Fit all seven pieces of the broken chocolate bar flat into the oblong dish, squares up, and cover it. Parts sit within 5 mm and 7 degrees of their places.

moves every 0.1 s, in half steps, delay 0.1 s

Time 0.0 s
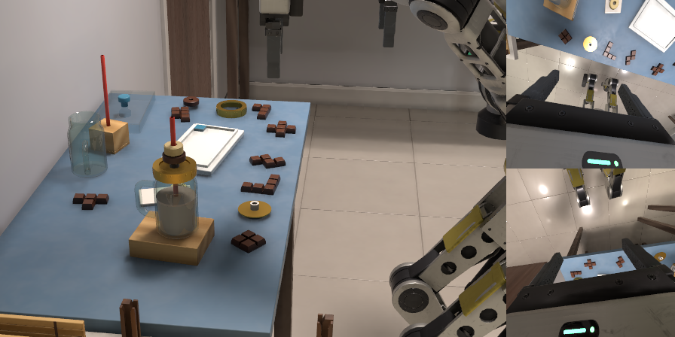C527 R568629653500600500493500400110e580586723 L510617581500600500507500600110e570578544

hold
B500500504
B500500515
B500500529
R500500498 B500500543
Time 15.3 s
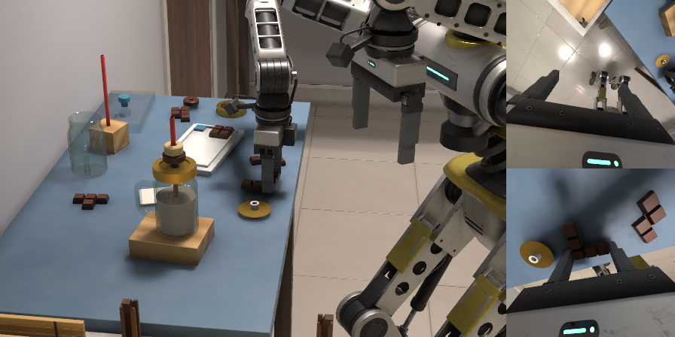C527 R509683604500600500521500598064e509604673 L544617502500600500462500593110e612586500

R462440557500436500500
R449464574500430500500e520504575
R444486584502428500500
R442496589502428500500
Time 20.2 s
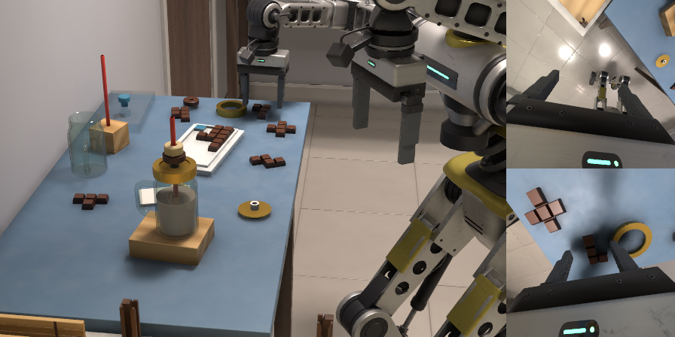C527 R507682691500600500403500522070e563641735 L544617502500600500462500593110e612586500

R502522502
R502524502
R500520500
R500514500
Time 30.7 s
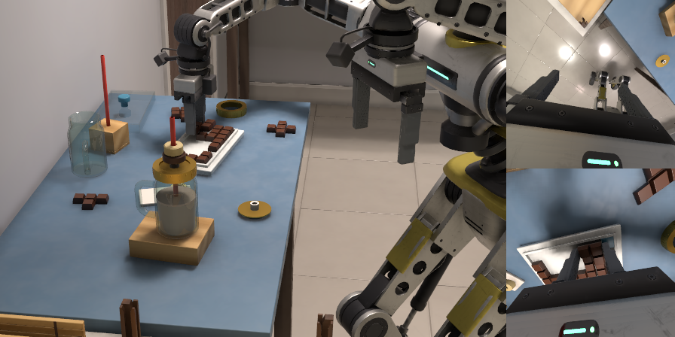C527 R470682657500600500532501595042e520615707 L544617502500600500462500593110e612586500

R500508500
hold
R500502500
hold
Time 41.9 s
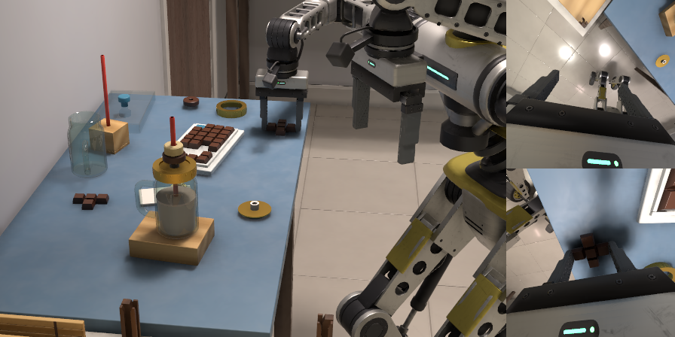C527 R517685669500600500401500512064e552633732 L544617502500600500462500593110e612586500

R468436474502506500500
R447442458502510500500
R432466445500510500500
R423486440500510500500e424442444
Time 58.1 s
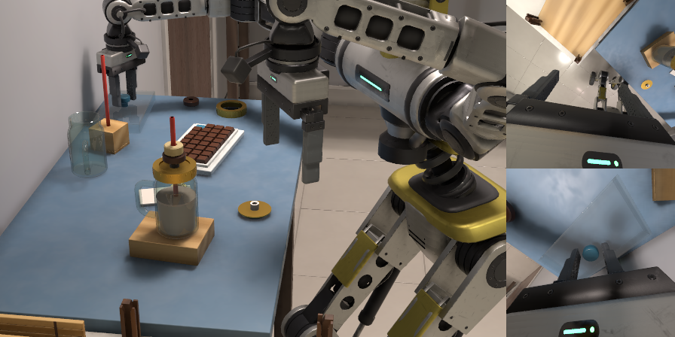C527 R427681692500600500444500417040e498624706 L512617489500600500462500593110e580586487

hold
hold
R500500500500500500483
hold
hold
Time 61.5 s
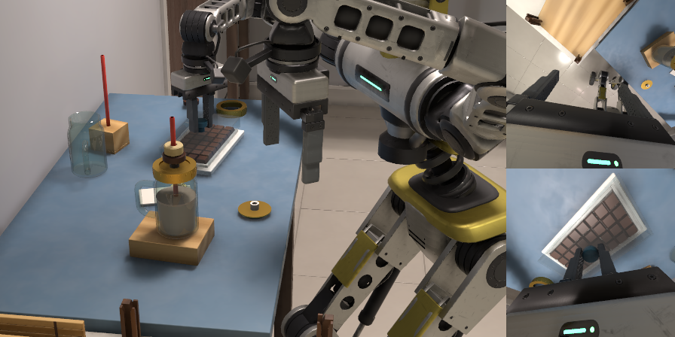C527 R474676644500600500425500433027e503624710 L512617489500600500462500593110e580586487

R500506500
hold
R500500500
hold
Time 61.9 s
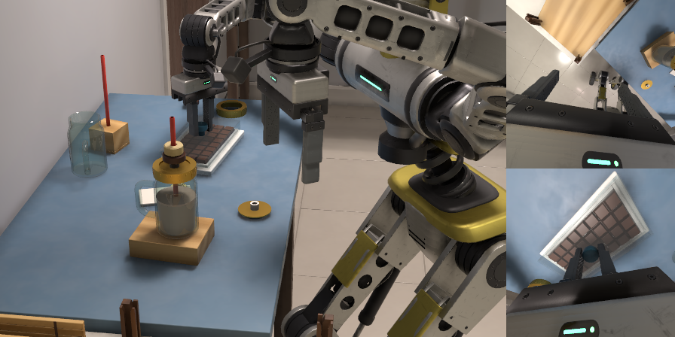C527 R474677644500600500425500433027e503624710 L512617489500600500462500593110e580586487

hold
R500500500500502500516
hold
hold
hold
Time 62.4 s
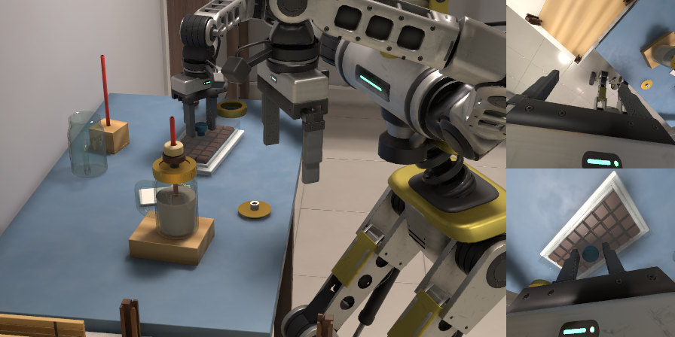C527 R474677644500600500425500434043e503624710 L512617489500600500462500593110e580586487

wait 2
R500484500500500500527
R500464500
R502442500
R504426500
R506418502
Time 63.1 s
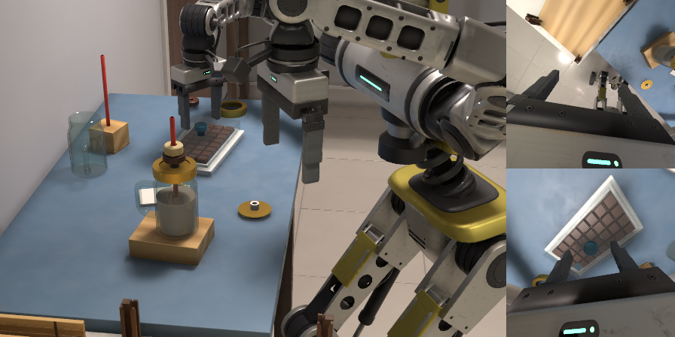C527 R474668644500600500425500434070e503621709 L512617489500600500462500593110e580586487

R512420505
R531434514
R546452521
R546476519
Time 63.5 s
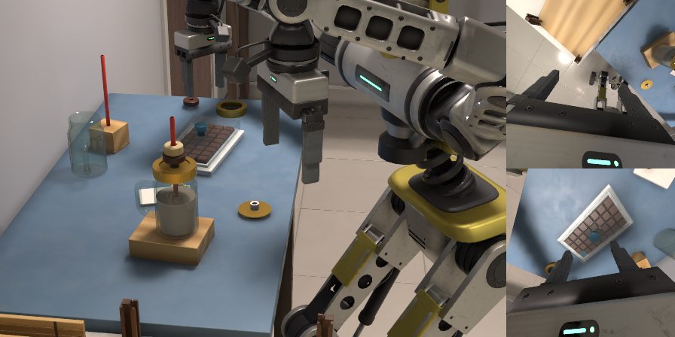C527 R479652646500600500425500434070e505620710 L512617489500600500462500593110e580586487

R537494515
R521500508
hold
hold
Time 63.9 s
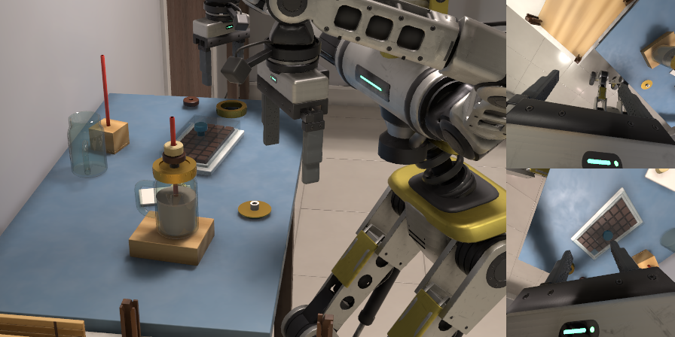C527 R485650649500600500425500434070e507621712 L512617489500600500462500593110e580586487

hold
hold
hold
hold
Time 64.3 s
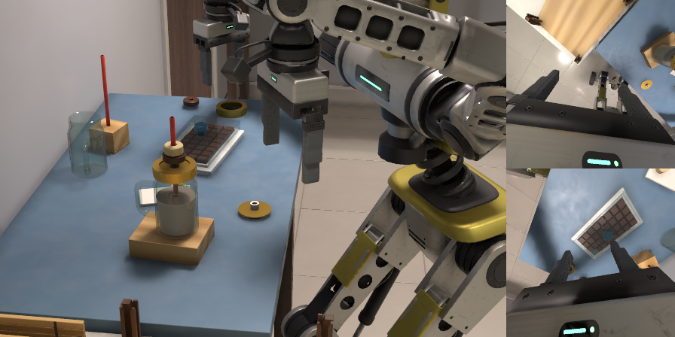C527 R485650649500600500425500434070e507621712 L512617489500600500462500593110e580586487

hold
hold
hold
hold
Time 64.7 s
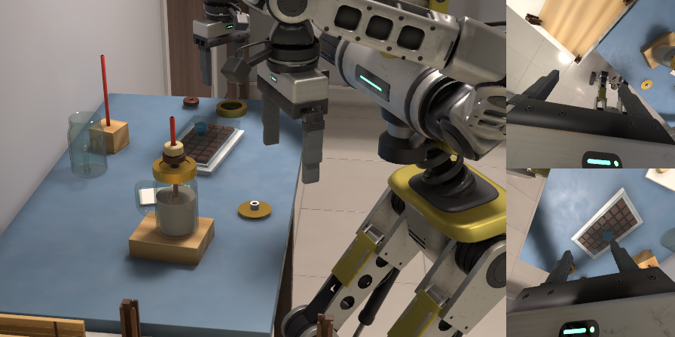C527 R485650649500600500425500434070e507621712 L512617489500600500462500593110e580586487

done
